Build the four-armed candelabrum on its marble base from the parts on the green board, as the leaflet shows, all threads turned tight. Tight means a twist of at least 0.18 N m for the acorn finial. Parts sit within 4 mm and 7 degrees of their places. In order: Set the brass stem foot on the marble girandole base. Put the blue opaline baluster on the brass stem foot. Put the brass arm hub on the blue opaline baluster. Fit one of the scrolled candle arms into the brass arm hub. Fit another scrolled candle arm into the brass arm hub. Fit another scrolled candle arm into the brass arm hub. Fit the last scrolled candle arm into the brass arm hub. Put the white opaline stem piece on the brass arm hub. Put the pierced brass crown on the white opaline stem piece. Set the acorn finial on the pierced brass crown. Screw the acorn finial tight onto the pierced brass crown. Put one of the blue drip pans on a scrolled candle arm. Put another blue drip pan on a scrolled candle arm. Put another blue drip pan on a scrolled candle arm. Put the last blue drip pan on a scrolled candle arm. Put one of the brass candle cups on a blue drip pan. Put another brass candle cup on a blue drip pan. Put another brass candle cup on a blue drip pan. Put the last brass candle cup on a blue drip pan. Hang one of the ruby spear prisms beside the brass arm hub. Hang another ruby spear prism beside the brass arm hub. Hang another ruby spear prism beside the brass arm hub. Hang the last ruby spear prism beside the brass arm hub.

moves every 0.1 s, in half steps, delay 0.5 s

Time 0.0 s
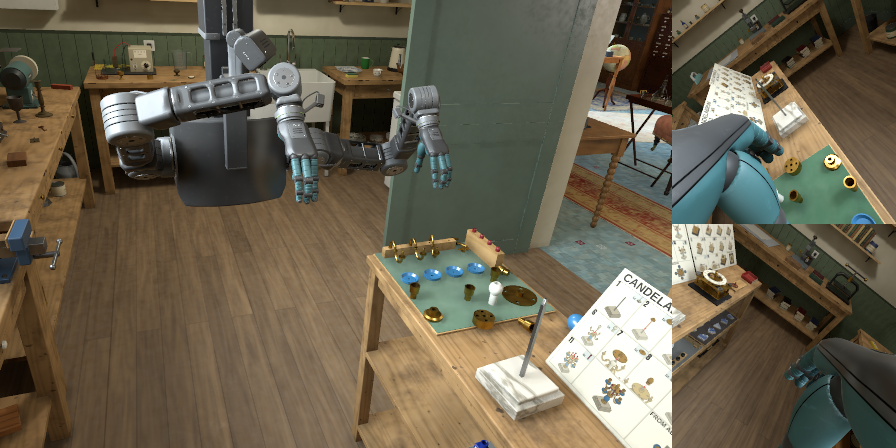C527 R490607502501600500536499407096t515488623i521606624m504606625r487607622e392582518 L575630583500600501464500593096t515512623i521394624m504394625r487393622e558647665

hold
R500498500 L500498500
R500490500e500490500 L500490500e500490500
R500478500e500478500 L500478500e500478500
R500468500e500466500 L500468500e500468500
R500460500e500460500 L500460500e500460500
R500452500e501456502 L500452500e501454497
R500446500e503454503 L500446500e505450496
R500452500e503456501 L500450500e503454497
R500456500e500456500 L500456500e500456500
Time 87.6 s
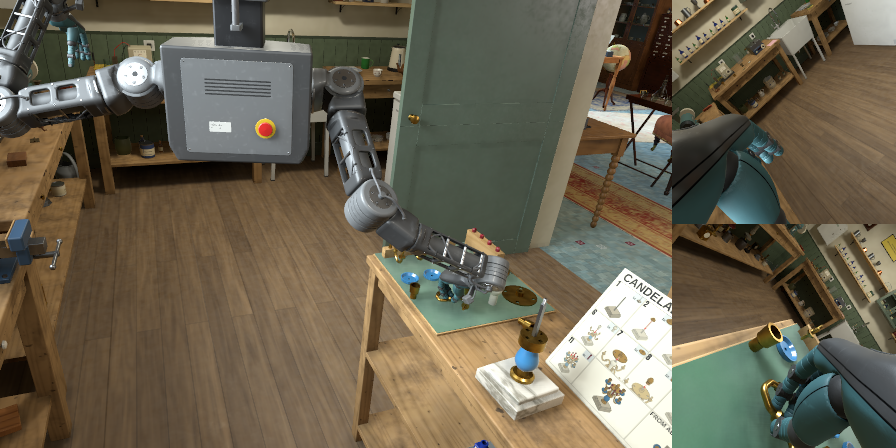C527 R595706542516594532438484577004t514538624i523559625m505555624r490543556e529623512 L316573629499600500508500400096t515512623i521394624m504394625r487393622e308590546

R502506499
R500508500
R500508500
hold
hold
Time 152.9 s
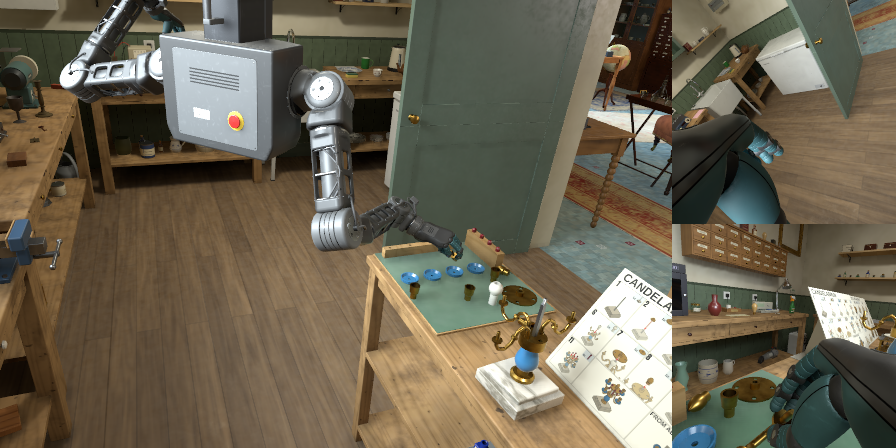C527 R603687573558580511561465429013t515532624i524557625m507561625r490543556e510640512 L364573704499600500456500410096t515512623i521394624m504394625r487393622e314591636

R545458390486514525500e526468473
R546458387488512524500e525468475
R546458387492510523500e523466476
R546458387494508524500e524464478
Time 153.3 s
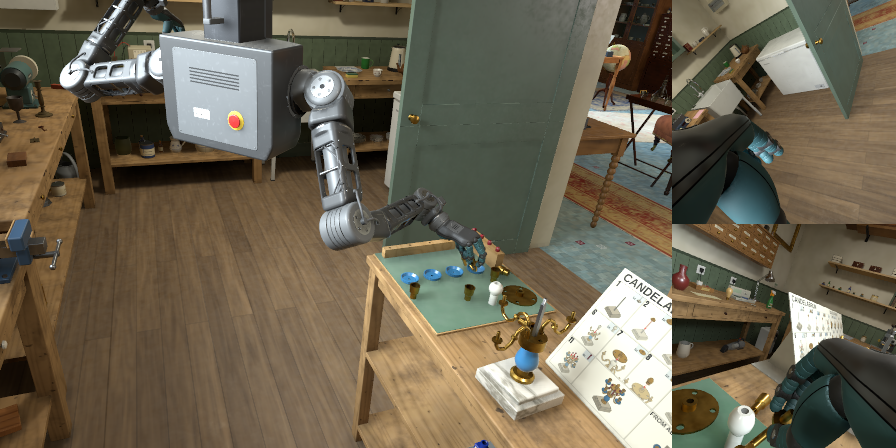C527 R612679550543589489560462429013t515532624i524557625m507561625r490543556e515634506 L364573704499600500456500410096t515512623i521394624m504394625r487393622e314590636

R544458388498508522500e522466479
R546458386501506519500e522466481
R544458386502504516500e523466482
R546458386504502516500e523470489
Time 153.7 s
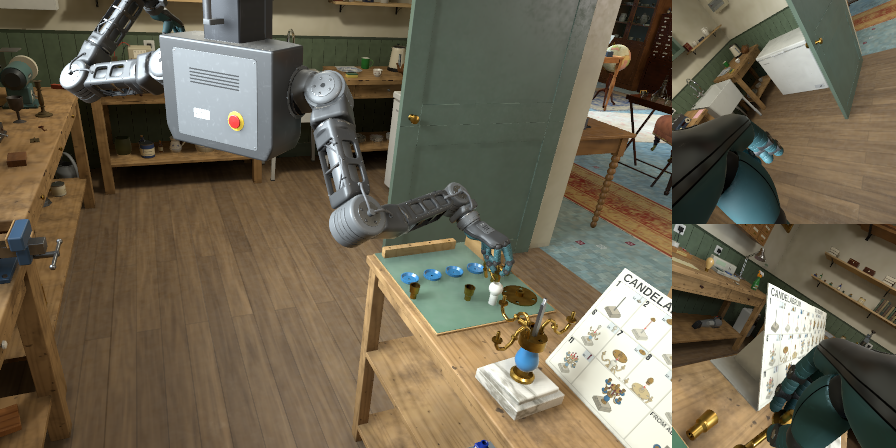C527 R620671526525594477560466427013t516532624i524557625m507561625r490543556e520627500 L364573704499600500456500410096t515512623i521394624m504394625r487393622e314591636

R546458386508500514500e522488502
R543458384509496512500e525488503
R541458385510494509500e531476497
R542458383509494507500e536462492
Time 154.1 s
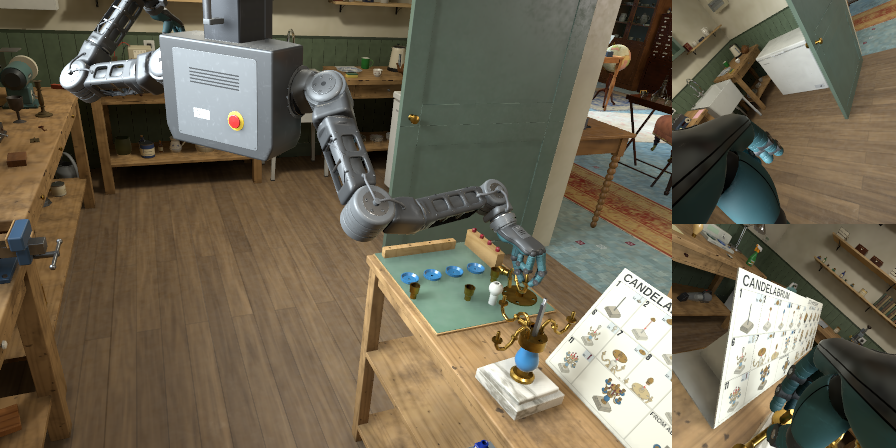C527 R629662503509597476561475425013t516532624i524557625m507561625r490543556e525620496 L364573704499600500456500410096t515512623i521394624m504394625r487393622e314591636

R541458381510492503500e543472505
R531464383511490500500e540476510
R499486389512488497500
R467508399511486496500
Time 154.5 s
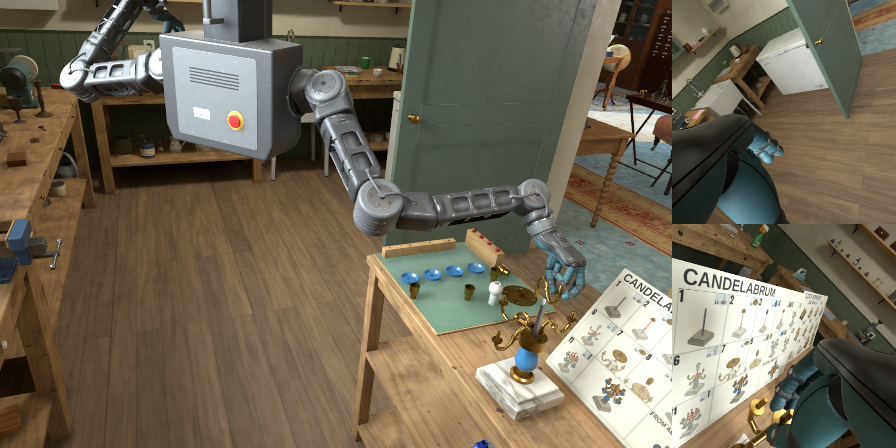C527 R638654479499598481564486424013t516532624i524557625m507561625r490543556e531616495 L363573704499600500456500410096t515512623i521394624m504394625r487393622e314590636

R433538427510484494500
R422556460508486493500
R440560483505492496500
R469548493
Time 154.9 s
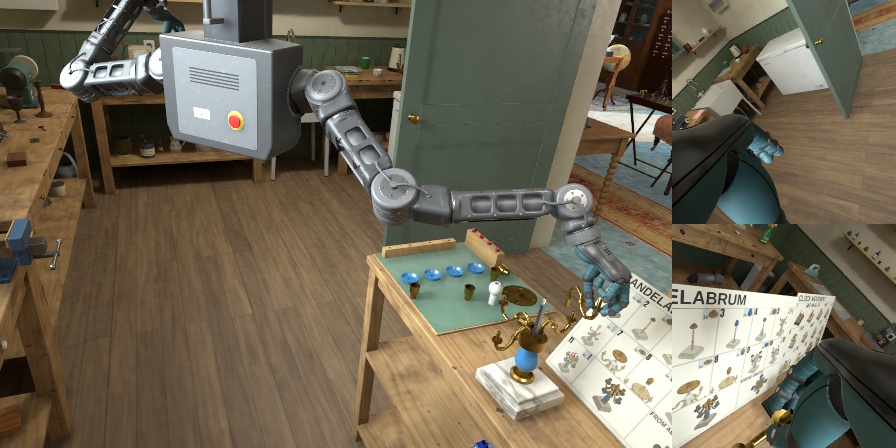C527 R645647455498599490569495428013t516532624i524557625m507561625r490543556e539609495 L364573704499600500456500410096t515512623i521394624m504394625r487393622e314590636

R495526498
R497510499500500500500
hold
hold
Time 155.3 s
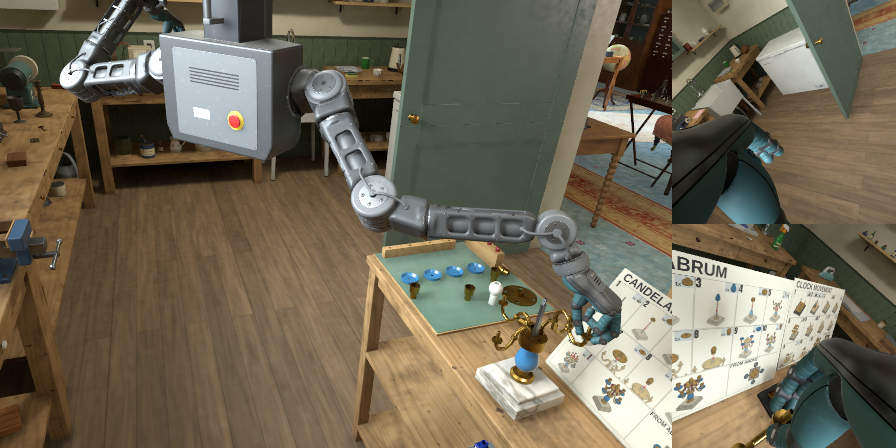C527 R632655443502600497576496435013t516532624i524557625m507561625r490543556e530612493 L363573704499600500456500410096t515512623i521394624m504394625r487393622e314590636

hold
hold
R503500501504496499500
R503500501506492498500
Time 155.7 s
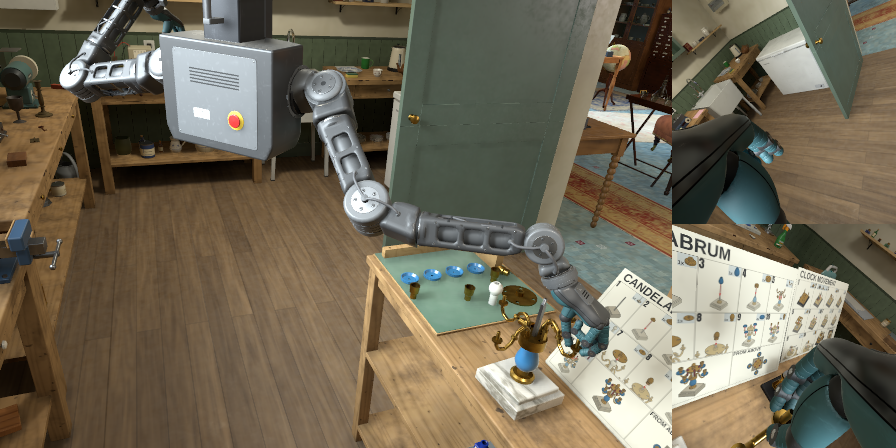C527 R630660442502600497576497435013t516532624i524557625m507561625r490543556e526616493 L363573704499600500456500410096t515512623i521394624m504394625r487393622e314590636

R502502499506490500500
R502502499506490500500
R503500501506490500500
R503500501506490500500
hold
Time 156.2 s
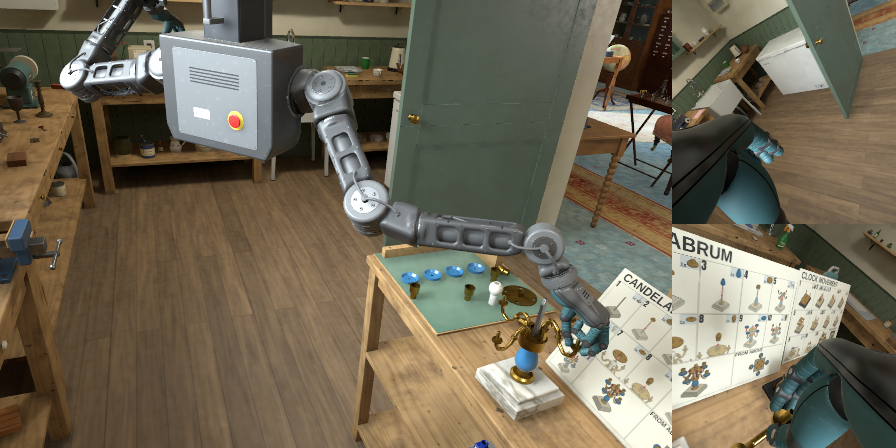C527 R630660442503600499577497436013t516532624i524557625m507561625r490543556e526616493 L364573704499600500456500410096t515512623i521394624m504394625r487393622e314590636

hold
hold
R500500500
R499502498
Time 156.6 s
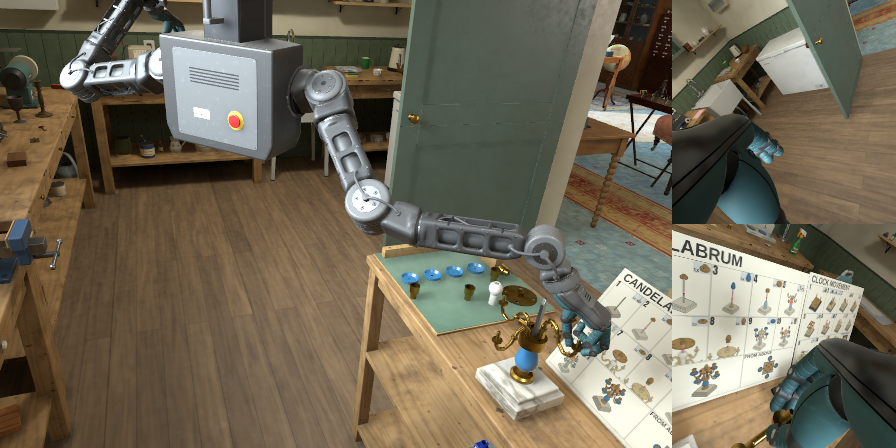C527 R630660443503600504582499442013t516532624i524557625m507561625r490543556e527615493 L364573704499600500456500410096t515512623i521394624m504394625r487393622e314590636

R499506498498500501500t500518494i499496498m499489495
R499508498
R500508500
R498508501
R498506501
hold
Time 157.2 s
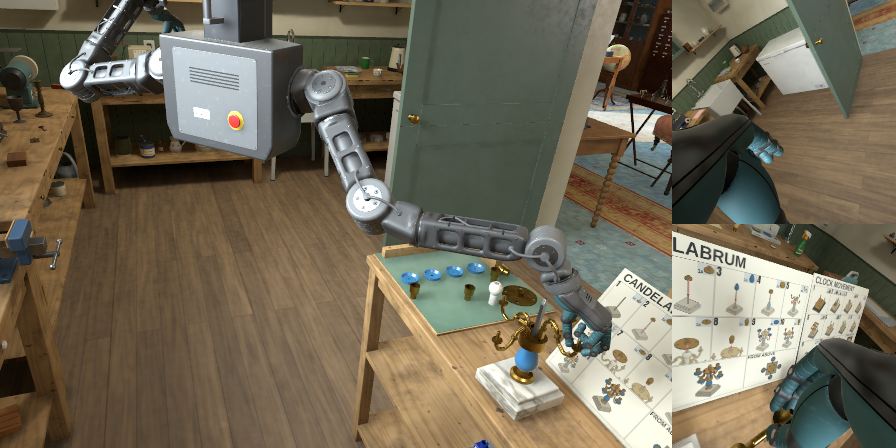C527 R631661443503600505583500444013t516532624i524557625m507561625r490543556e528614493 L364573704499600500456500410096t515512623i521394624m504394625r487393622e314590636

hold
hold
R500502500
R501508502
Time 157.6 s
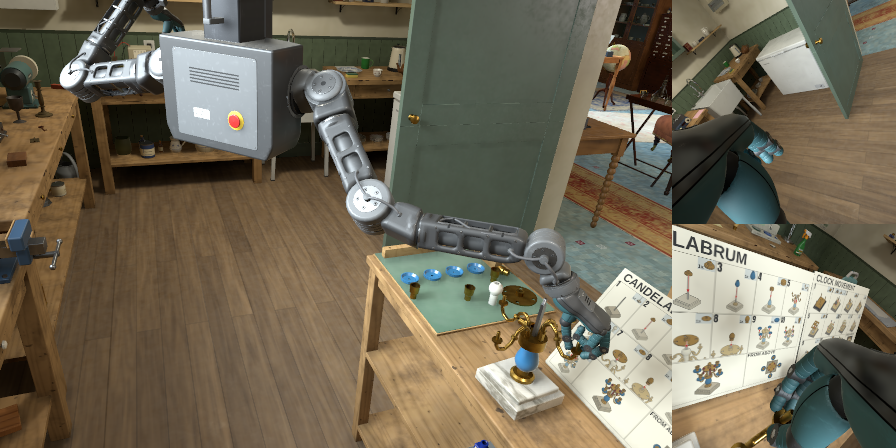C527 R630662442503600504583500444013t516532624i524557624m506561625r490543556e528615493 L364573704499600500456500410096t515512623i521394624m504394625r487393622e314590636

R501510502
R499512503
R499512503
R498500501t500516495m499486494
R499496503
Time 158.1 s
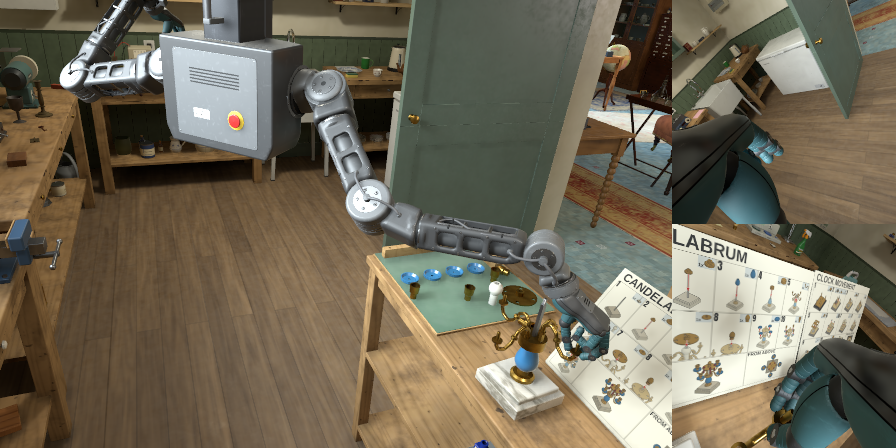C527 R630663442503600504583500444013t516532624i524558624m506561625r490543556e528615493 L364573704499600500456500410096t515512623i521394624m504394625r487393622e314590636

hold
hold
hold
hold
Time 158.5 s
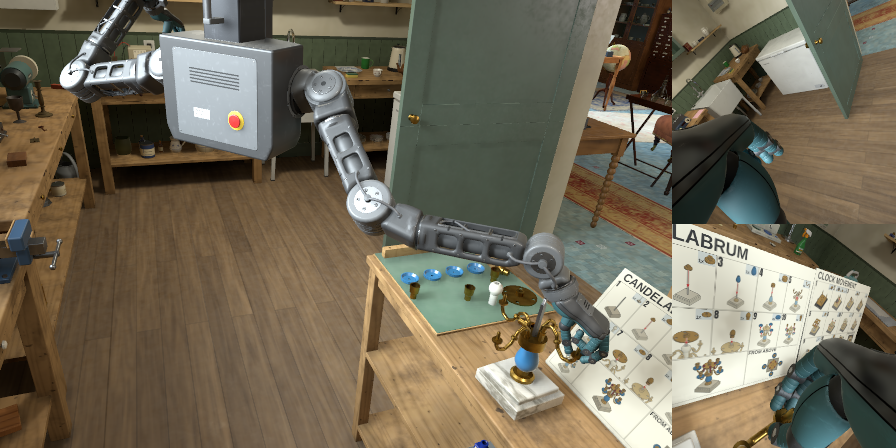C527 R630665442503600504583500444012t515534623i524558625m506563626r490543556e528615494 L364573704499600500456500410096t515512623i521394624m504394625r487393622e314590636

R499500503
R500498504496500501500
R500498506493500503500
R500496506491500506500
R498496505491500506500
R500498504493500503500
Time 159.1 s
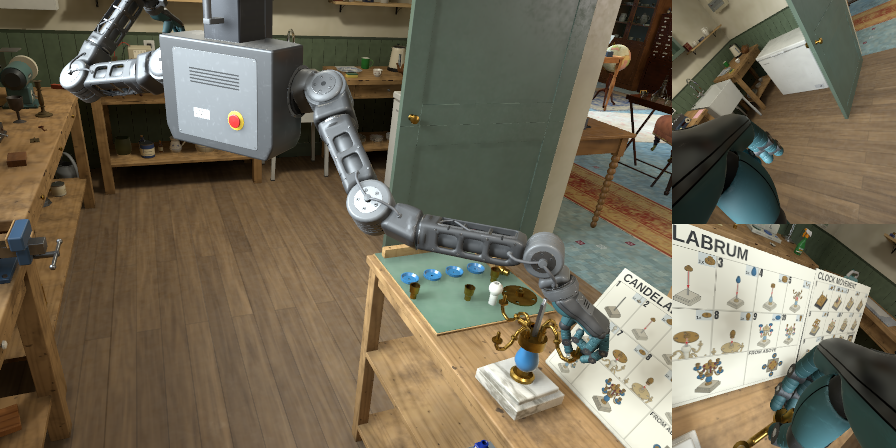C527 R630664442503600504583500444012t515533624i524558625m506563626r490543556e528615494 L364573704499600500456500410096t515512623i521394624m504394625r487393622e314590636

hold
hold
hold
R498504501501500502500
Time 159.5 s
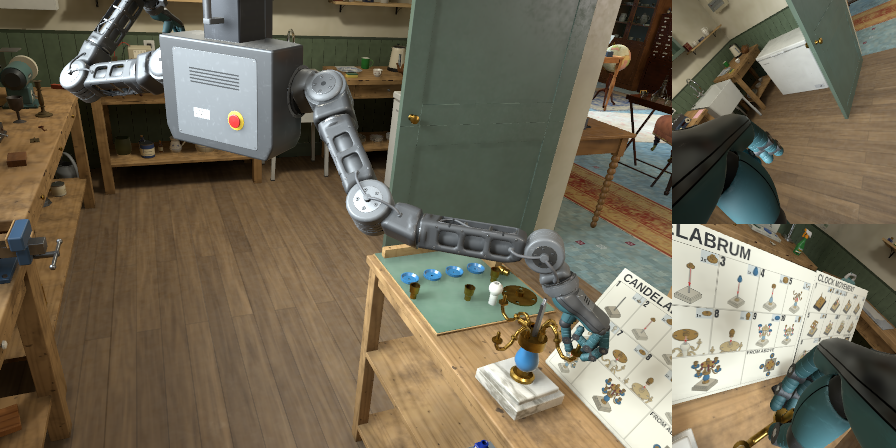C527 R630663443500600499583499444012t515533624i524558625m506563626r490543556e527615493 L364573704499600500456500410096t515512623i521394624m504394625r487393622e314590636

R498508501
R498510501
R498512501
R499514503t502515495m500485493
R499514503
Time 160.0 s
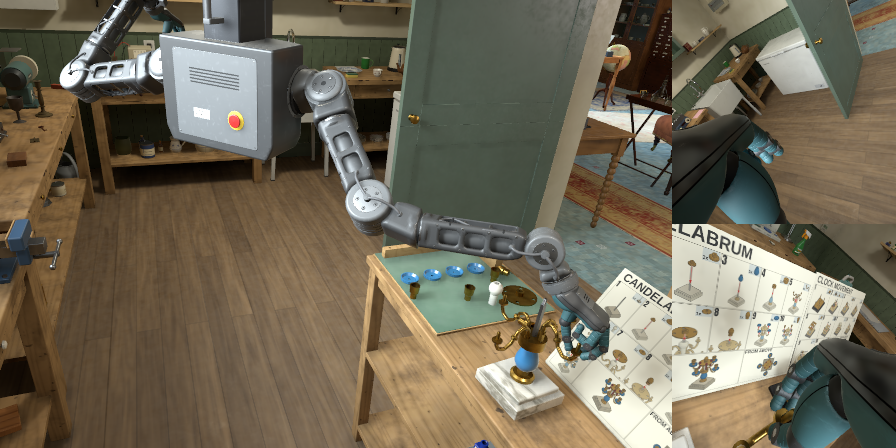C527 R630663443500600496583498444012t515533624i524558625m506563626r490543556e527615493 L364573704499600500456500410096t515512623i521394624m504394625r487393622e314590636

R499500503
hold
hold
hold
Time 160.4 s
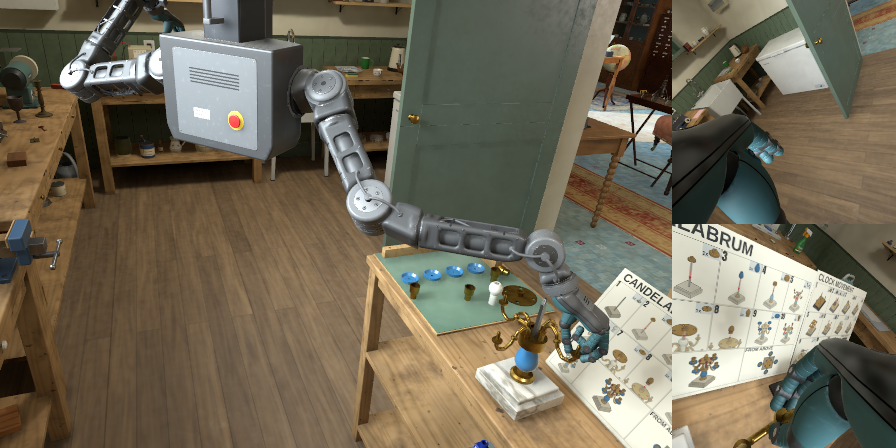C527 R630664442499600496583499444012t515534624i524558625m506563626r490543556e527615493 L364573704499600500456500410096t515512623i521394624m504394625r487393622e314590636

hold
hold
R497502503
R498500505496502501500t501514495m499484492
